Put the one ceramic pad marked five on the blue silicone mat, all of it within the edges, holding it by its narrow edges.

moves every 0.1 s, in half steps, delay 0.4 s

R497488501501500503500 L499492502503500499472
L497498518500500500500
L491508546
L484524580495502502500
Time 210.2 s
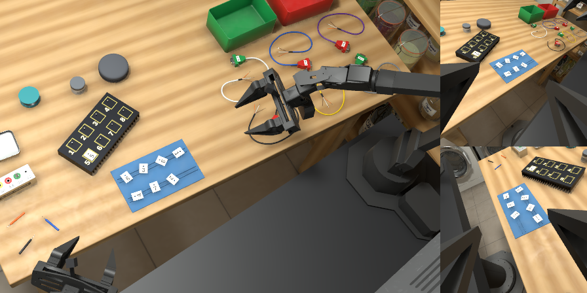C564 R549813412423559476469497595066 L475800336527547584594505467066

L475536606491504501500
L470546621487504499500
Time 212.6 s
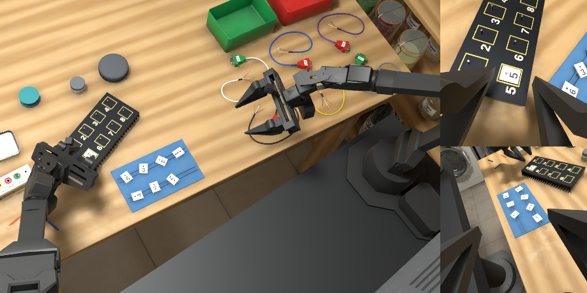C564 R549813412423559476469497595066 L464849405537573557584499446038

L507526520
L503526514
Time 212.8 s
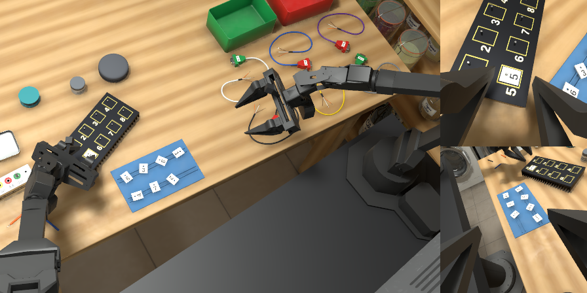C564 R549813412423559476469497595066 L464849405537573557584499446038

L503520508502500501500
L502514507
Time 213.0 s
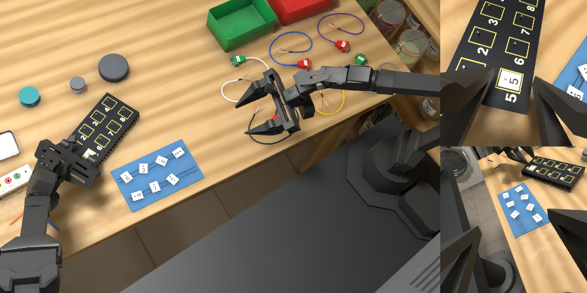C564 R549813412423559476469497595066 L465852407538573556583500445038

L502506507
hold
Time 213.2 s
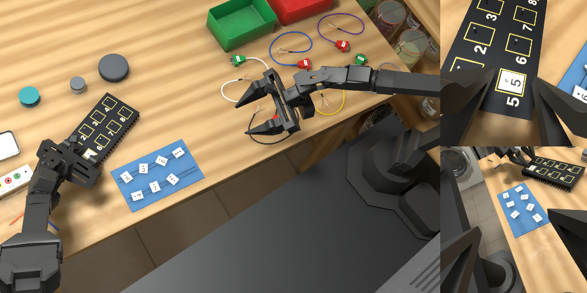C564 R549813412423559476469497595066 L465855408538574556582499443038

hold
hold
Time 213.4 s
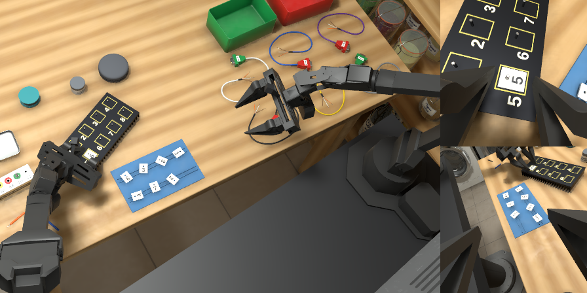C564 R549813412423559476469497595066 L465858408539574555582499443038

L502506501500500500495
hold
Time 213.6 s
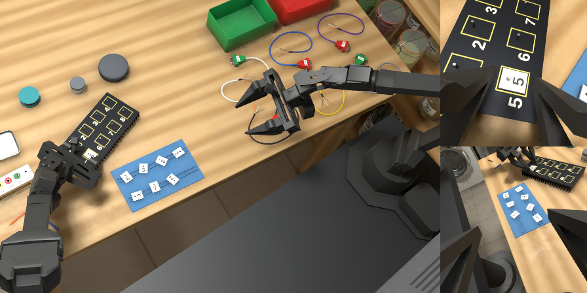C564 R549813412423559476469497595066 L465858409539573556583500443038

L502506501499502502495
L503506499499502502495
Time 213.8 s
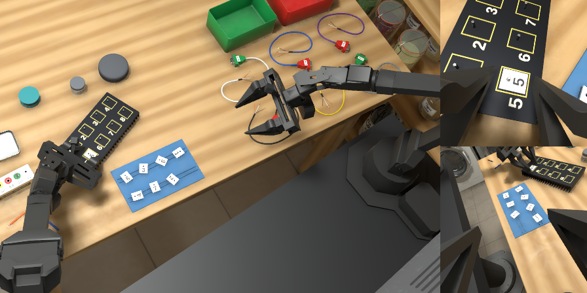C564 R549813412423559476469497595066 L465858409539573556583500444038

L503506499499502502495
hold
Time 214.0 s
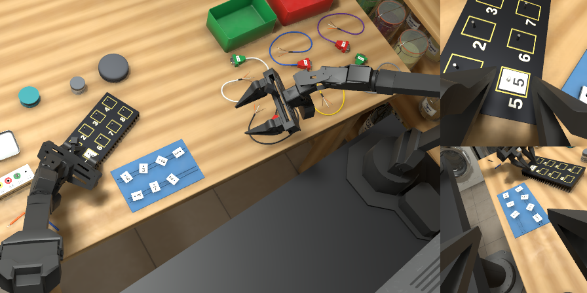C564 R549813412423559476469497595066 L465858409539573556583500444034

L500506500499502502495
hold
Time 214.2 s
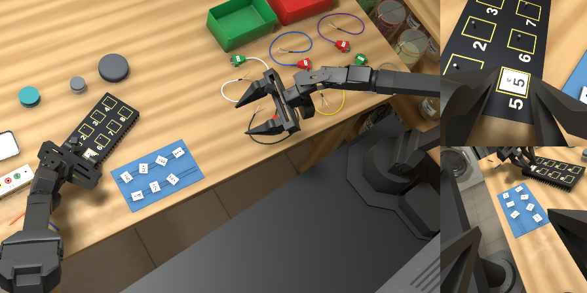C564 R549813412423559476469497595066 L465858409539573556583500444030

L500506500499500502495
hold
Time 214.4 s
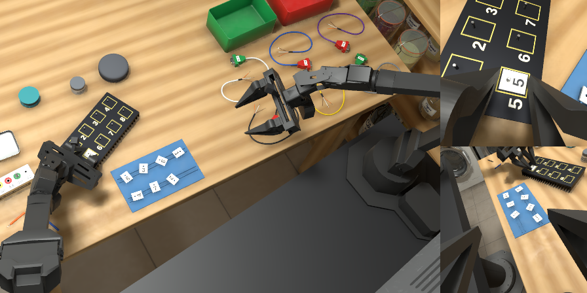C564 R549813412423559476469497595066 L466858409539573556583500444028

hold
hold
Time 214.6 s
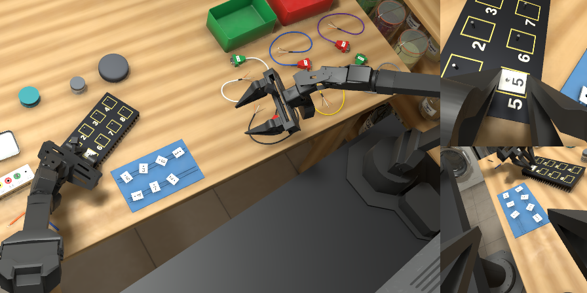C564 R549813412423559476469497595066 L466858409539573556583500444025

L500472506506500502500
L499442513512500503500
L498422516516500502500
L503406519520502504500
L530406512518502503500
L563418503514506501500
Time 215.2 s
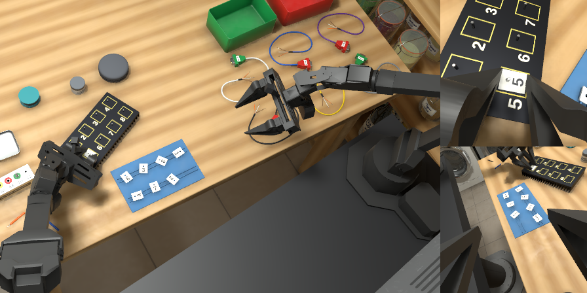C564 R549813412423559476469497595066 L466858409539573556583500444024

L601430501511510500500
L622440501509516499500
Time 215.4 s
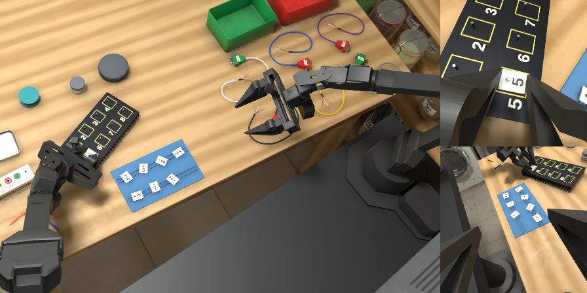C564 R549813412423559476469497595066 L466857409538573556582500443024

L630462497504520500500
L631480494502522501500
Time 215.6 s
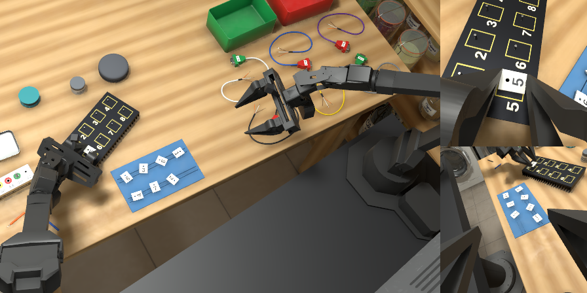C564 R549813412423559476469497595066 L466853410538571559582503443024

L634488492500524500500
L637498491500524500500
